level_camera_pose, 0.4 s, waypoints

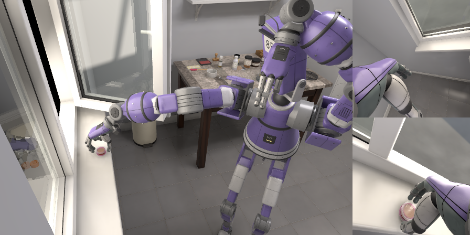R -313 777 813, 0 100 0, -100 0 1, 52, tips 16 13 124, 24 80 125, 6 80 125, -10 40 66. L 267 372 641, 6 99 13, 46 -15 88, 96, tips 15 12 123, 23 -106 124, 6 -106 125, -10 -40 66. Camera 1783, 1 59 81, 100 -2 0
R422694453500600500400500501052t500500500i500500500m500500500r500500500 L567593410506599513546485588096t500500500i500500500m500500500r500500500

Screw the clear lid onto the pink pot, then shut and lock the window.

R422694453500600500426500432049t500502500i499497500m500498500 Li499500500
